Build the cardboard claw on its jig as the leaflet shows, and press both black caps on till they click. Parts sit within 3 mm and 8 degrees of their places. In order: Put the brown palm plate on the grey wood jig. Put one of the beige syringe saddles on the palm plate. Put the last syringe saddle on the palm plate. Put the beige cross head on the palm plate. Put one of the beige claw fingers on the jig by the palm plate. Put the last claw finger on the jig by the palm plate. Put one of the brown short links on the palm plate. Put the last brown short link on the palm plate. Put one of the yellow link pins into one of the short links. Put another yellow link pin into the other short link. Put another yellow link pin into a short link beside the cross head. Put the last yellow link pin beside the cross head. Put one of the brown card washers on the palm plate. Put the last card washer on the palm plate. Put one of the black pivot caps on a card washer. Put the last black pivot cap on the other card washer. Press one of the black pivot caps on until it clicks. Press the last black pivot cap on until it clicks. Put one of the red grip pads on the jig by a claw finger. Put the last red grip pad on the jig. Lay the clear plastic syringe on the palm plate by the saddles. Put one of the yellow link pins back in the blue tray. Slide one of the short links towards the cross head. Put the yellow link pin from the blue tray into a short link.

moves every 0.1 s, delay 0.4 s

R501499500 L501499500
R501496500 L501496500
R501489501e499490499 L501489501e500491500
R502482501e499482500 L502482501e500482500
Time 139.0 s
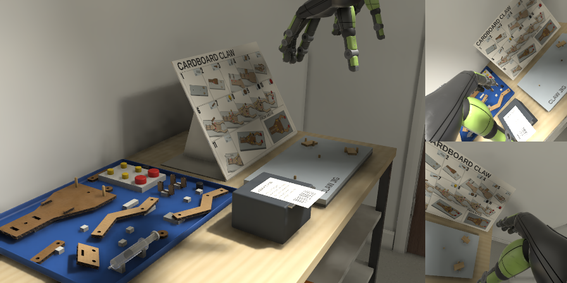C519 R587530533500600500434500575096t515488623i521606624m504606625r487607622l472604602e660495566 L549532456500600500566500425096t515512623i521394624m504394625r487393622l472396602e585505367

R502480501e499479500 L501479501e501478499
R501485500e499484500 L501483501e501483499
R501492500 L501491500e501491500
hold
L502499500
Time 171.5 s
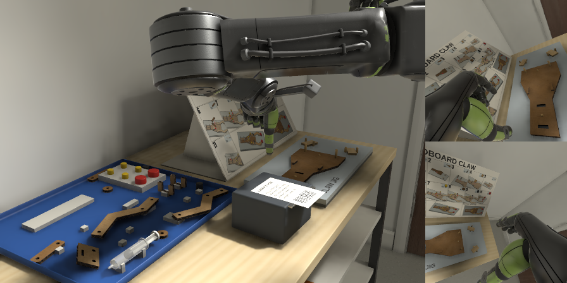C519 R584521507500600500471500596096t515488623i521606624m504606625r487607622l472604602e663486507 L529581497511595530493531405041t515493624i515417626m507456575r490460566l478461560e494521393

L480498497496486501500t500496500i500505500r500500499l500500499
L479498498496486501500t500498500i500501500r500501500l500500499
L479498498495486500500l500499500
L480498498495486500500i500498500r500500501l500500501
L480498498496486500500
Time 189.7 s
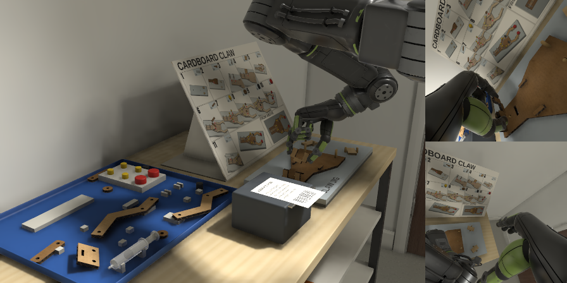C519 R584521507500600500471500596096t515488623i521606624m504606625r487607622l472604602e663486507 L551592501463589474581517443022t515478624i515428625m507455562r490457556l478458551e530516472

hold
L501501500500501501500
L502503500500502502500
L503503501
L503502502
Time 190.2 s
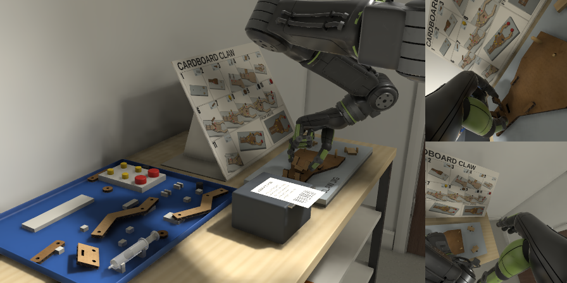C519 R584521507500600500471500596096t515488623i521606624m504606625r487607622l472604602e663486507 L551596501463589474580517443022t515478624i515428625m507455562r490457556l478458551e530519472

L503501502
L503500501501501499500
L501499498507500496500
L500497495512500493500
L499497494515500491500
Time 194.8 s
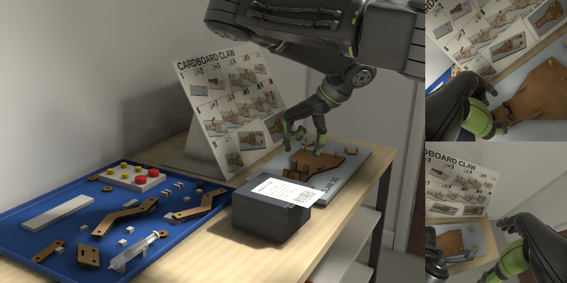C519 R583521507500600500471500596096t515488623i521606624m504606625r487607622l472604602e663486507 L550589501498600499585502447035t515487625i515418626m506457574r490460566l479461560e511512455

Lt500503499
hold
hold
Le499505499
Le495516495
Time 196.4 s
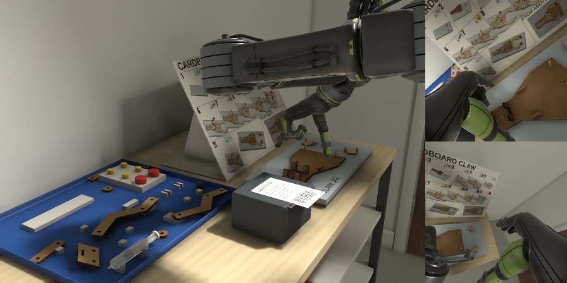C519 R584521507500600500471500596096t515488623i521606624m504606625r487607622l472604602e663486507 L550589501498600499585501447071t515512623i515395624m506457574r490460566l479461560e508535448

hold
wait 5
L491498497t500496501i500503501
L479498493500501500500t500485501i500518498
L471499490500506500500t500483498i500517497
L467499489500511500500t500486495i500514491
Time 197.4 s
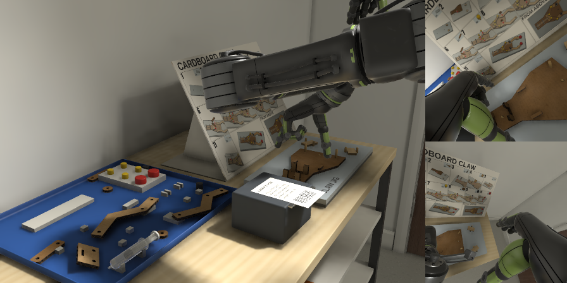C519 R583521507500600500471500596096t515488623i521606624m504606625r487607622l472604602e663486507 L550589501498600499585501447071t515512623i515395624m506457574r490460566l479461560e509542446

L468498490500514499500t500489489i501512485
L471498491499515498500t501490485i501506491
L472498491499516499500t500495491i501503493
L471498491500517499500t500497495i500500499
L471498491499516499500t499498500i500502499m500500499r500500499l500499499
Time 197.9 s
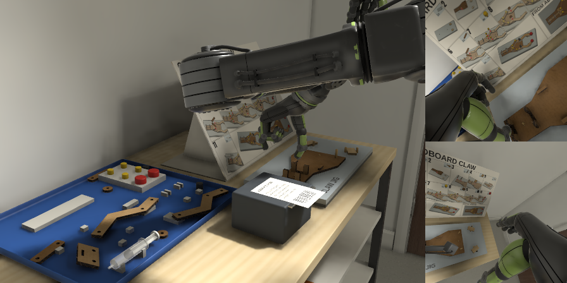C519 R583521507500600500471500596096t515488623i521606624m504606625r487607622l472604602e663486507 L536589497499600499578500438042t515493620i515416618m506457574r490460566l479461560e501538433

L471498491499516499500t500498498i500501499m501500500r500499500l500499500
L471499491499516499500t500498499i500502499m500500499
L472499491499516499500t501496499i501504499m500500497r500500498l501500498
L472499491499516499500t501495499i501505498r500500497l501500497
L472498490499516500500t501501499i500499500m500500501r500500501l500500501
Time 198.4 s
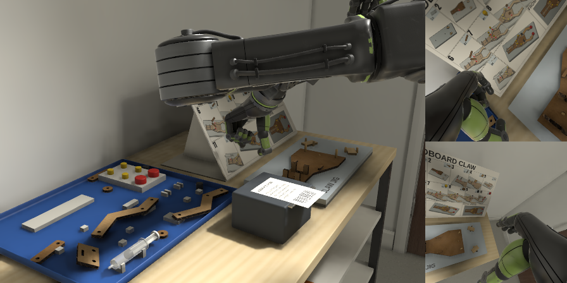C519 R583521507500600500471500596096t515488623i521606624m504606625r487607622l472604602e663486507 L520589492501600496555496417030t515484609i516422609m506457574r490460566l478461559e494529410

L472498489499517500500i499497500m500500503r500500502l500500502
L472499488498517500500
L473499486498516500500
L474498485499516500500
L475498483499516500500
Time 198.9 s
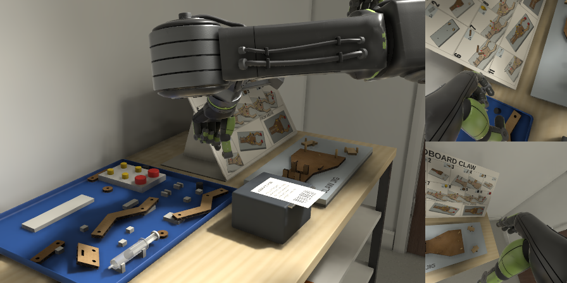C519 R583521507500600500471500596096t515488623i521606624m504606625r487607622l472604602e663486507 L503589487501600493527493404025t516481607i516425607m506457573r490460565l479461559e494523395

L476499481498516500500
L477499479498517501500
L478499479498517501500
L480499478497517500500
L482499476497516500500
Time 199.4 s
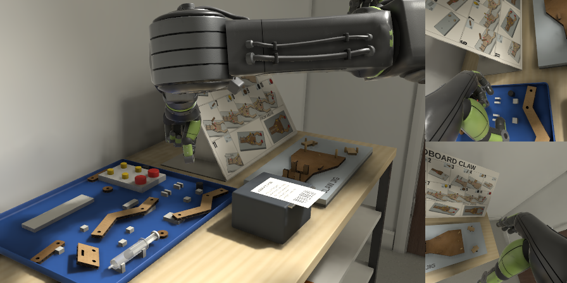C519 R583521507500600500471500596096t515488623i521606624m504606625r487607622l472604602e664486507 L488589479499599490496490401029t517483607i516423608m506456574r490460566l479461560e495520388

L483499475498516501500
L484499474498517501500
L485499473498517501500
L486499472498516501500
L487498472498516501500
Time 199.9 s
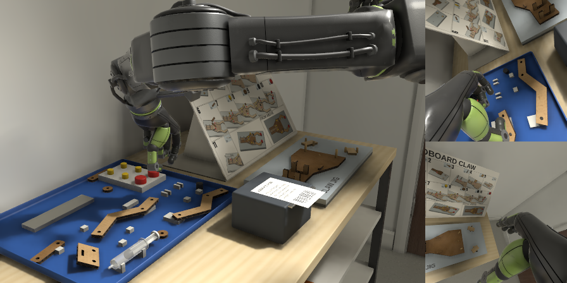C519 R583521507500600500471500596096t515488623i521606624m504606625r487607622l472604602e664486507 L476589467496599487465486407029t517484607i516423608m506456574r490460566l479461560e496518386

L487498472498517501500
L487499472498517501500
L487499472498516501500
L487499472497516501500
L488500472497516501500
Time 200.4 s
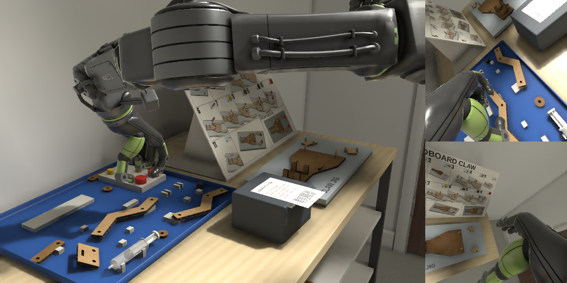C519 R583521507500600500471500596096t515488623i521606624m504606625r487607622l472604602e664486507 L467589452490598486438483423029t517484607i516423608m506456574r490460566l479461560e496518384

L488500472498516502500
L487501472499516502500
L487503472499517501500
L488506472498516501500
L489513473498514502500
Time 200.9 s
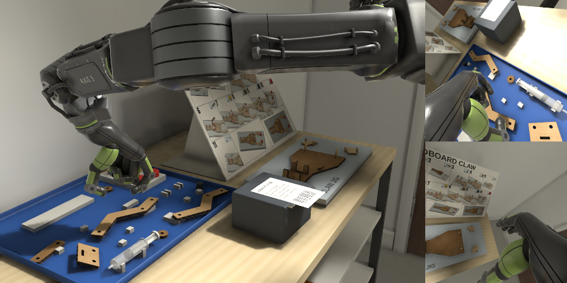C519 R583521507500600500471500596096t515488623i521606624m504606625r487607622l472604602e664486507 L459589437483598487418479447029t517484607i516423608m506456574r490460566l479461560e496518384

L491520477499511502500
L495524487499506501500
L500524495
L501514499500501500500
hold
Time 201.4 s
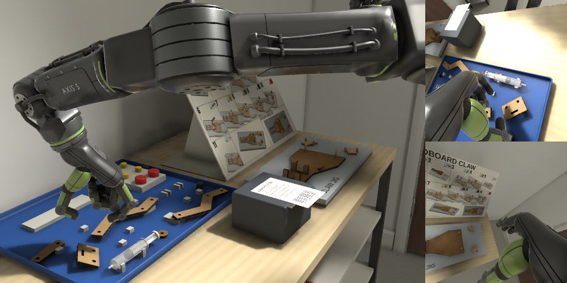C519 R583521507500600500471500596096t515488623i521606624m504606625r487607622l472604602e664486508 L451594422477597491407476473029t517484607i516423608m506456574r490460566l479461560e496518385

hold
L502498499
L502499499
L502503497501500501500
L502507495502499501500
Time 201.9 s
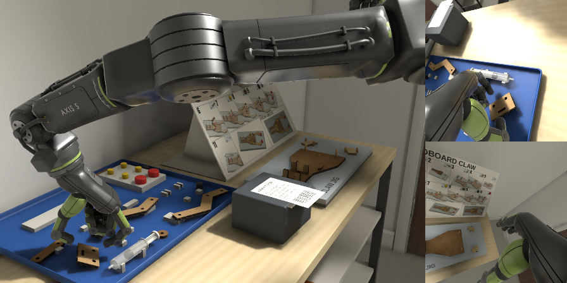C519 R583522507500600500471500596096t515488623i521606624m504606625r487607622l472604602e664486508 L450603420477597492406476477029t517484607i516423608m506456574r490460566l479461560e495521388

L501508495
L500507497501500500500
L500505500
L501502500
hold
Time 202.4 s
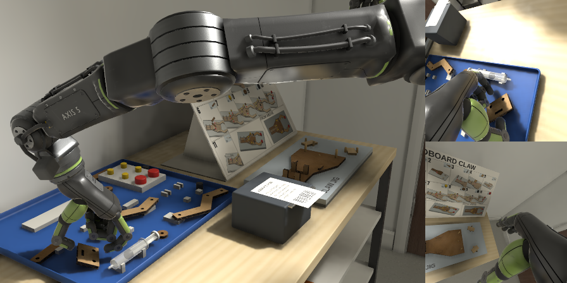C519 R583521507500600500471500596096t515488623i521606624m504606625r487607622l472604602e664486508 L450605419476597493406475476029t517484607i516423608m506456574r490460566l479461560e495521387

L501499499
hold
hold
Lt500495500i501505500
hold
Li500505500
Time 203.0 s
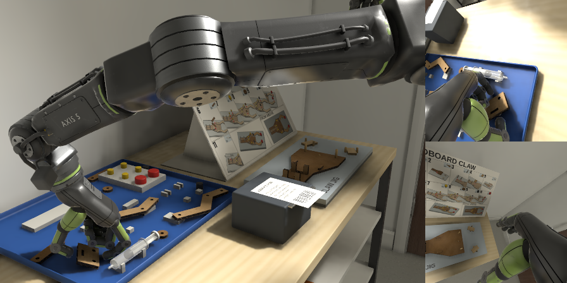C519 R583521507500600500471500596096t515488623i521606624m504606625r487607622l472604602e664486508 L449608419476597494406476476029t517484607i516423608m506456574r490460566l479461560e495522389

Lt500497500i500505500
Li500505500
Li500505500
Lt501497499i501505500
Lt501496499i501505500
Lt500501500i501505500
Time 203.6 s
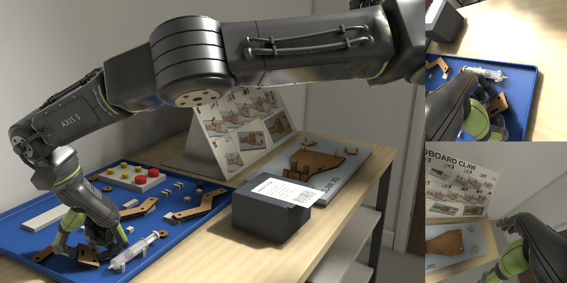C519 R583521507500600500471500596096t515488623i521606624m504606625r487607622l472604602e664486508 L449608419476597494406476476020t516478607i517429608m506456574r490460566l479461560e495522389

Li501505500
Li500505500
Li500505500
Li500505501
Li500504501
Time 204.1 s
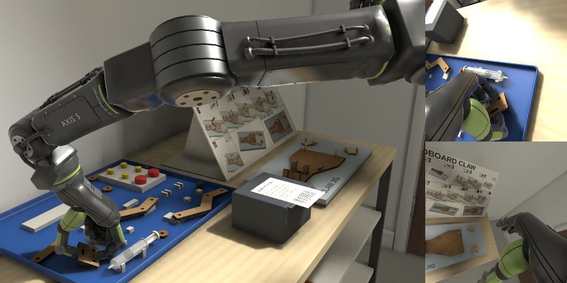C519 R584521507500600500471500596096t515488623i521606624m504606625r487607622l472604602e664486507 L450608419476597494406476476014t517476606i518436608m506456574r490460566l479461560e495522389

Li501505501
Li501505500
Li500505500
Lt500497499i500501499m500500499
Lt500494498i500502498m500500497r500500497l500500497
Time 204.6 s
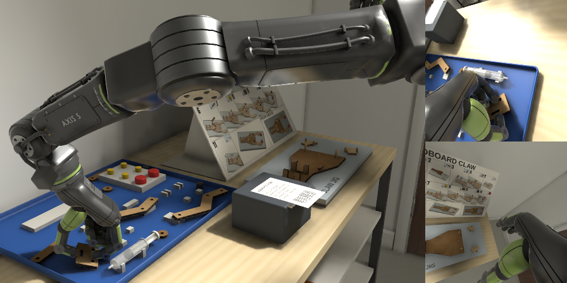C519 R584521507500600500471500596096t515488623i521606624m504606625r487607622l472604602e664486507 L450607419476597494406476476013t517478607i518443608m506457574r490460566l479461560e495522389

hold
L502499500t501496499m500500497r500500497
L502497500t501497500i500502501m500500497r500500497l501499498
L502494500i500501501m500500497r500500497l501499498
L502492499i500501501m500500497r500500497l500499498
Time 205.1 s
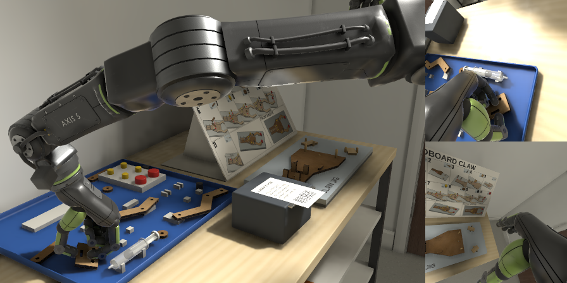C519 R583521507500600500471500596096t515488623i521606624m504606625r487607622l472604602e663486507 L449607419476597494406475476008t516475606i519448606m506456573r490460565l479461559e495522389

L501490499t500498500i500502500m500500497r500499498l500500498
L501492500t500496501i500499502m500500506r500500506l500501505
Lt500496501i500498501
Lt500495501
Lt500499500i498490500
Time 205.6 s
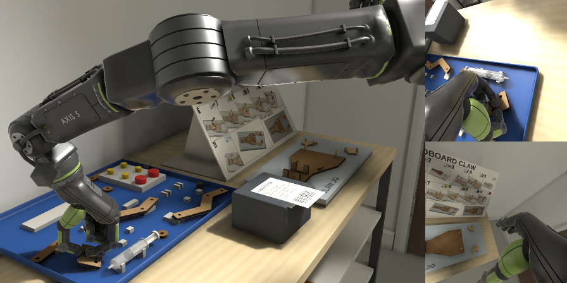C519 R583521507500600500471500596096t515488623i521606624m504606625r487607622l472604602e664486508 L450606419476597494406476476002t517471606i520450606m506456568r490460560l479460555e495522388

L501496500t499512500i497479500
L502493500t498517500i497478500
L502491499t498515500i498483500
L501491499
Lt500503500
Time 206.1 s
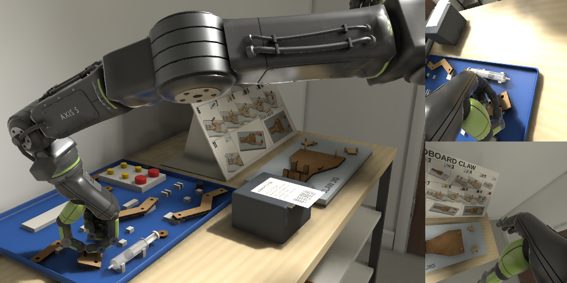C519 R583521507500600500471500596096t515488623i521606624m504606625r487607622l472604602e664486508 L450604419476597494406476476000t517465607i519447608m506456574r490460566l479461560e495521387

hold
hold
L504500502500503500500t500498500i500502500
L505501504501506500500
L506501506501507500500
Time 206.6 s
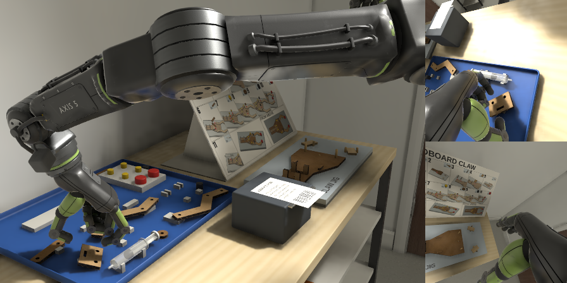C519 R584521507500600500471500596096t515488623i521606624m504606625r487607622l472604602e664486508 L450601419476597494406476476028t516483607i516423608m506456574r490460566l479461560e496520386

L506501505501507500500
L504501503
hold
hold
hold
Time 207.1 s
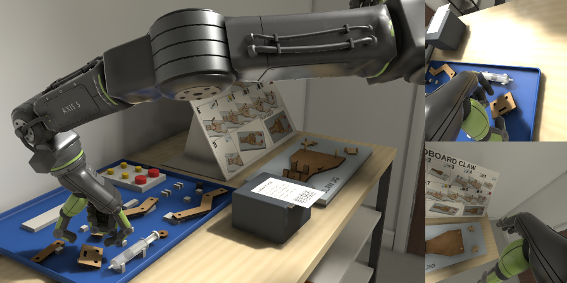C519 R583521507500600500471500596096t515488623i521606624m504606625r487607622l472604602e664486508 L451602421476597496405476482026t516482607i516425608m506456574r490460566l479461560e496520387

L500503499500501500500
L498508499
L498509499500501500500
L499507499
L500504499
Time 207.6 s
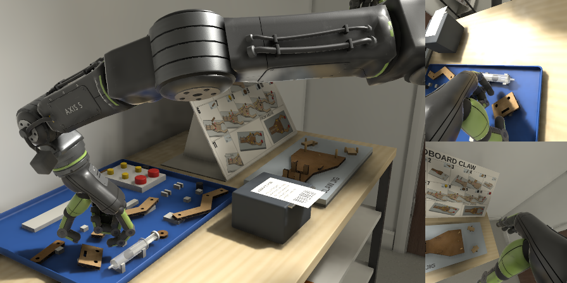C519 R583521507500600500471500596096t515488623i521606624m504606625r487607622l472604602e664486508 L451603422476597498404476486026t516482607i516425608m506456574r490460566l479461560e496520387

L501502499
hold
L501499500
hold
hold
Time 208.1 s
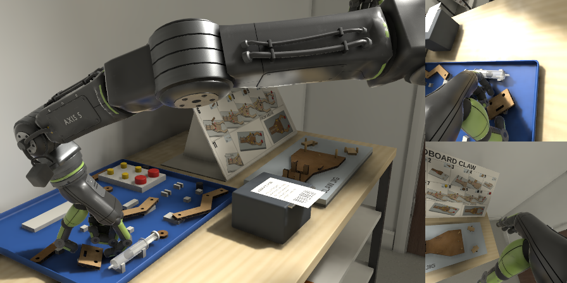C519 R583521507500600500471500596096t515488623i521606624m504606625r487607622l472604602e664486508 L450608422476597498404476487026t516482607i516425608m506456574r490460566l479461560e495523390

Lt501496500i501505500
hold
Lt501496499i501505500
Li500505500
Li500505500
Lt499503500i500501499
L501499499t500500499i501503498m500500498r500500498l500500499
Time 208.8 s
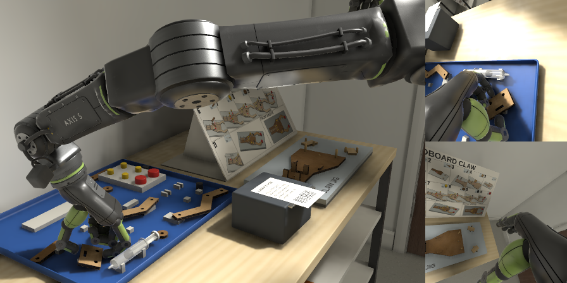C519 R583521507500600500471500596096t515488623i521606624m504606625r487607622l472604602e664486508 L450608422476597498404476487021t517479607i517429608m506456574r490460566l479461560e495523390

Lt500498499m500500497r500500497l500500497
Lt500496499i500504499m500500497
L502496499m500500497r500500497l501500497
L502494499m500500497r500500497
L501492500i501505498m500500497l501499498
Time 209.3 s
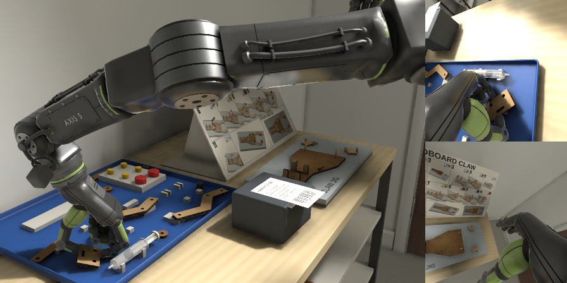C519 R583521507500600500471500596096t515488623i521606624m504606625r487607622l472604602e664486508 L450608422476597498404476487020t517479606i517432607m506456574r490460566l479461560e495523390

L501490500m500500497r500500497l500500498
L501489500
L501490499m500500497r499499498l500500498
L502494499
hold
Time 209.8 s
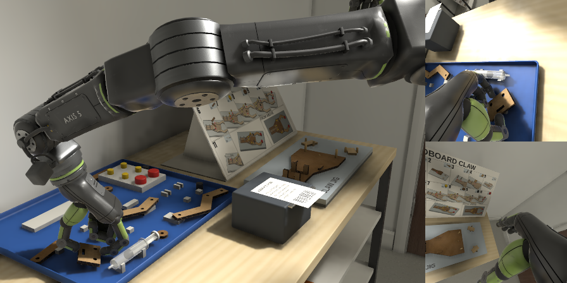C519 R583521507500600500471500596096t515488623i521606624m504606625r487607622l472604602e664486508 L450606422476597498404476487019t517477607i517431608m507456569r491460561l479460555e495523390

L501498500m500499499r500499499l500499499
hold
L501497500
L502487500
L504476502500499500500
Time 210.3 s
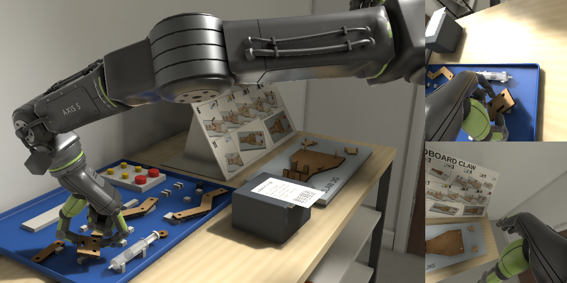C519 R583521507500600500471500596096t515488623i521606624m504606625r487607622l472604602e664486507 L450603422476597498404476487019t517477607i517431608m507456565r490459559l479460553e495521388

L515475513500497499500
L528481525501495498500
L536488532501493497500
L538493536501491497500
L539496537502490497500
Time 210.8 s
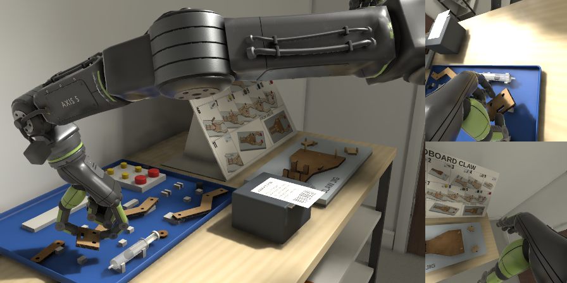C519 R583521507500600500471500596096t515488623i521606624m504606625r487607622l472604602e664486508 L450598422476597498404476486019t517477607i517431608m507455564r490458558l478459552e496519386

L540498537502491496500
L540498536502491496500
L540499536502491496500
L540498536503491496500
L540498536503491497500
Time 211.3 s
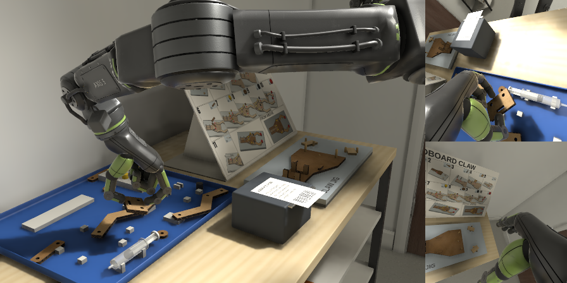C519 R584521507500600500471500596096t515488623i521606624m504606625r487607622l472604602e664486508 L469592439481598496406481473019t517477607i517431608m507455564r490458558l478459552e497517383

L540499535503491497500
L540499535503491497500
L540498535503491497500
L541498535503491496500
L541498535503490497500
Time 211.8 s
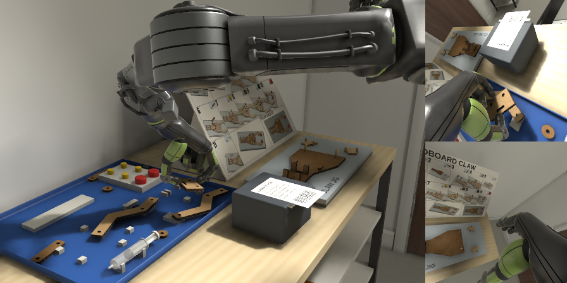C519 R583521507500600500471500596096t515488623i521606624m504606625r487607622l472604602e664486507 L491592460488599496411488457019t517477607i517431608m507455564r490458558l478459552e495519387

L541498535503490497500e498509522
L541498534503491497500e498507524
L542498533503491497500e500511527
L543498533503491497500e501513527
L542498533504491498500
